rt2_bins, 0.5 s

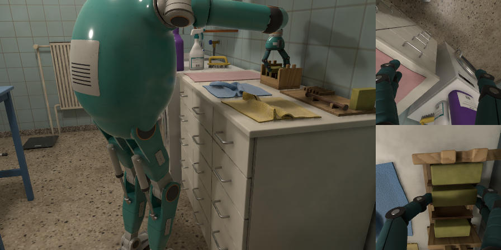R 563 -342 940, 1 0 -100, 80 -60 1, 69, tips 0 -17 145, 12 69 145, -12 70 145. L 400 272 1030, 14 0 -99, 0 100 0, 126, tips 0 75 145, 12 -74 147, -12 -74 147. Base. Camera -716 -889 1133, 72 61 -34, 64 -77 -1

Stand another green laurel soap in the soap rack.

0 128 128 128 128 128 128 79 128 113 130 128 132 129 128 135 127 128 128 128 128 128 128 0 128 128 128 128 128 128 128 128 128 128 128 128
